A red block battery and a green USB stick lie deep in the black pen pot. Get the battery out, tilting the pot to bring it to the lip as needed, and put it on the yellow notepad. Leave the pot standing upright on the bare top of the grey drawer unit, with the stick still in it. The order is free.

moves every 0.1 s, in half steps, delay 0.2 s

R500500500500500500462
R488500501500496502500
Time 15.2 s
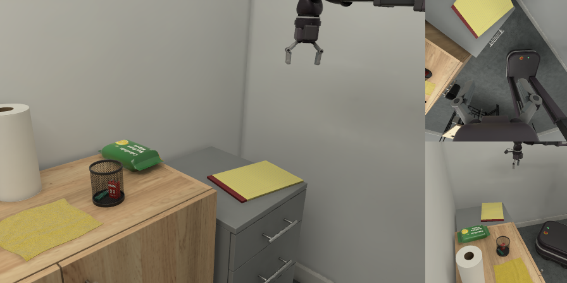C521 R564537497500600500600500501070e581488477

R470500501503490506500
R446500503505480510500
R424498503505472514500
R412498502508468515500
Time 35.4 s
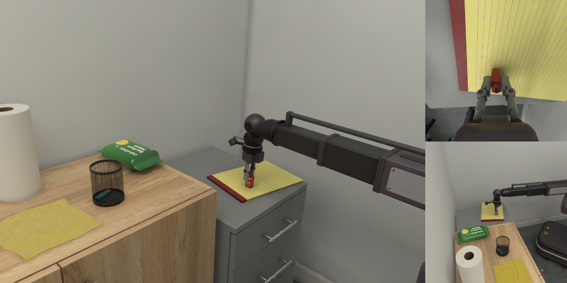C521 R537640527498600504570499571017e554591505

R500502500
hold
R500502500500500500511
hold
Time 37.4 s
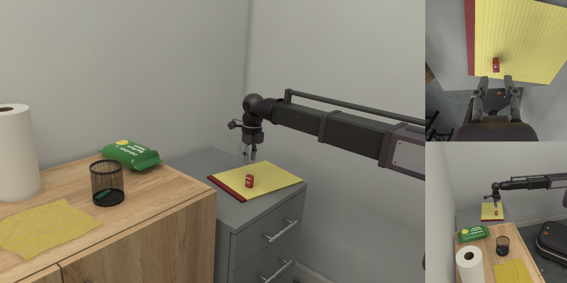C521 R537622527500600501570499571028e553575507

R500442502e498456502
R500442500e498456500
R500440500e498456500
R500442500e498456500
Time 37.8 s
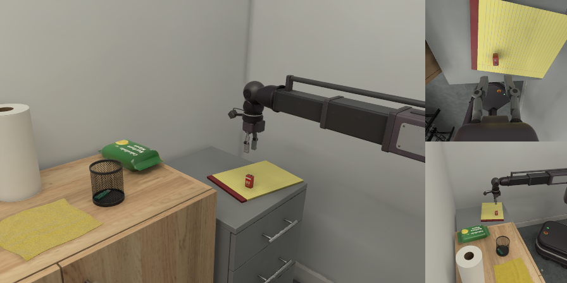C521 R537612528500600501570499571028e553565507

R500442500e500456500
R500446500e500456500
R500456500e500456500
R500470500e500472500
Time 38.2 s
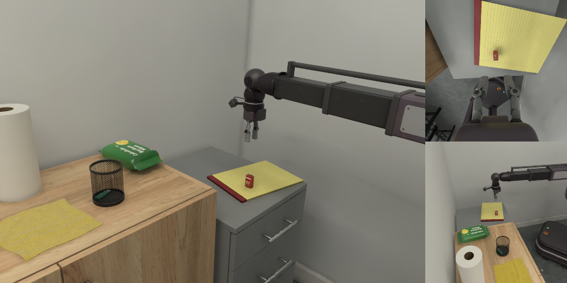C521 R537602528500600501570499571028e553555507

hold
hold
R498502500
R480500496500498504500
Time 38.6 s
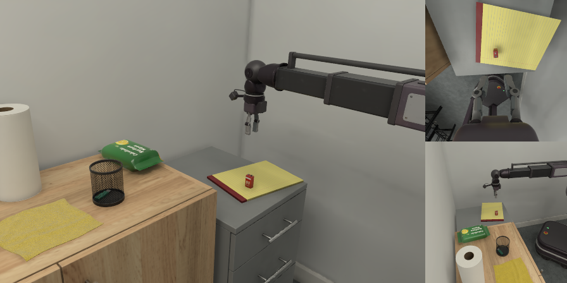C521 R537597528500600501570499571028e553548507

R455500490503496510500
R428498483506494516500
R409498477508492519500
R401496473510492521500
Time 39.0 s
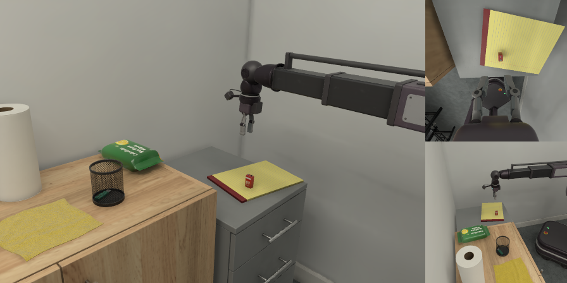C521 R531597526495600502569501573028e550548506

R399494472510490521500
R400492467508490519500
R402492463508490517500
R406490459508492517500
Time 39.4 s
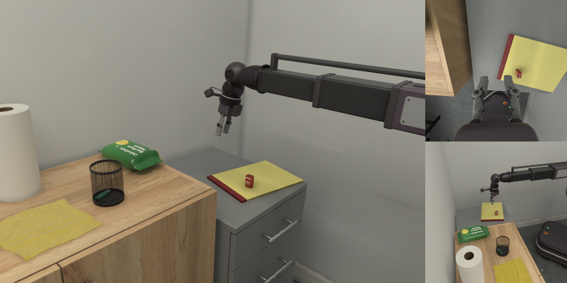C521 R509596520481598508563506577028e538548499

R407490457510492515500
R409490453509490513500
R411490448507490513500
R414490444507490511500
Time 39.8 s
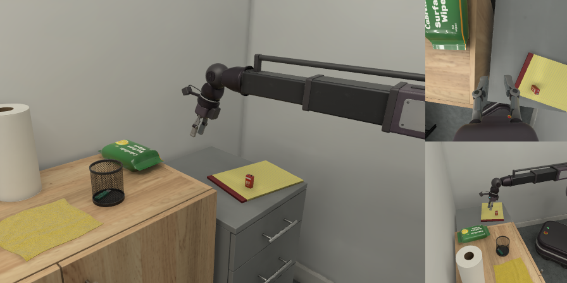C521 R486594510468594513556508582028e522548487

R416490442507490509500
R418492438507490507500
R421494435507490507500
R425494431507490505500
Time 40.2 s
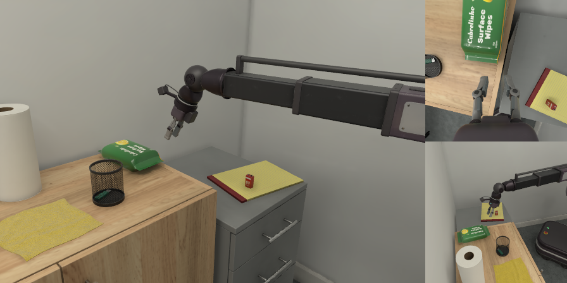C521 R470593499461591515550507586028e512548478

R429496427506490503500
R430496424506490503500
R434496422506490503500
R438498420504490502500
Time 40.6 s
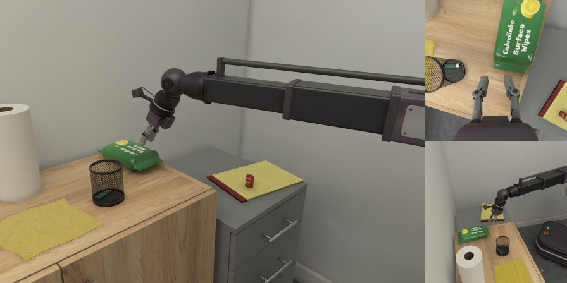C521 R454592484457589517544504590028e499548465

R442498419504490500500
R453500434504492500500
R469500453502494500500
R486500475
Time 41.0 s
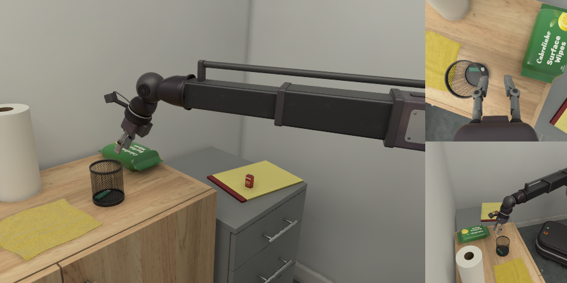C521 R440591465456588517537500593028e485548446

R495500492
hold
hold
R500504500
R500518500e500518498
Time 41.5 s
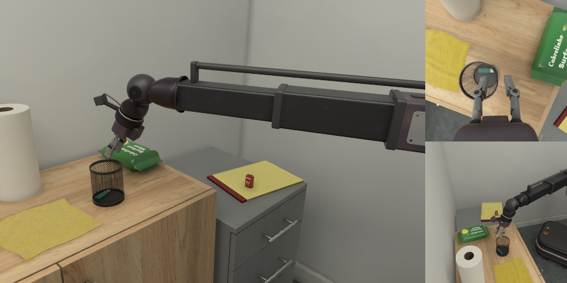C521 R438591462455588517536500593028e484548444

R500534500e500534498
R500544500e498542500
R500544500e500544498
R500532500e500534498
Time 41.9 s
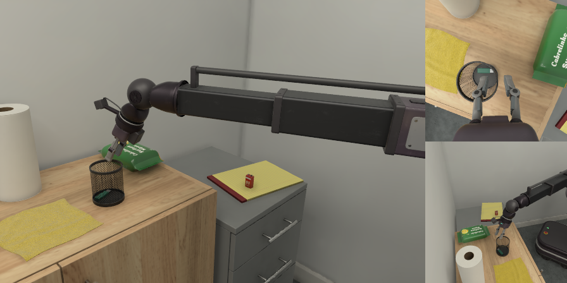C521 R438595462455588517536500593028e484552444

R500516502e500516500
hold
hold
hold
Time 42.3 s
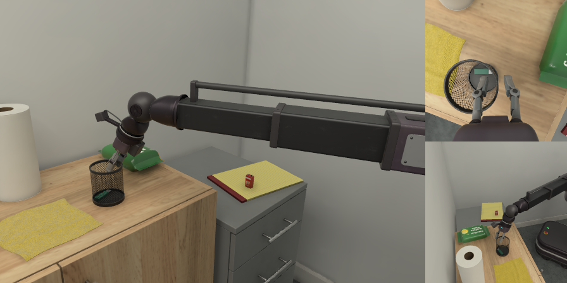C521 R438602462455588517536500593028e484559444

hold
R500500500502500500472
hold
R500500500500500500500
hold
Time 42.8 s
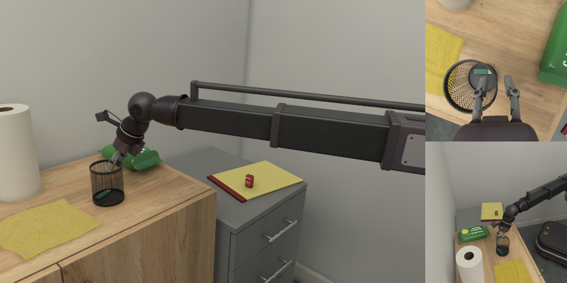C521 R438602462455588517536500593022e484559444

hold
hold
hold
hold
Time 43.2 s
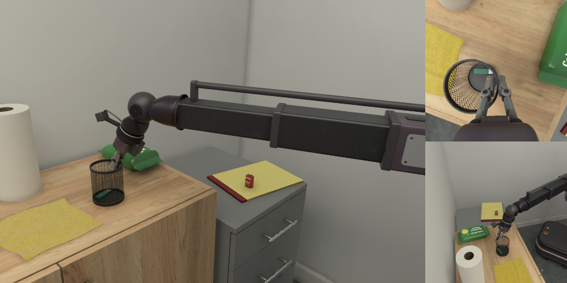C521 R438602462455588517536500593005e484559444

R500494500
R500482500e500482500
R500466500e500468500
R502452500e504458500
R502442500e506454497
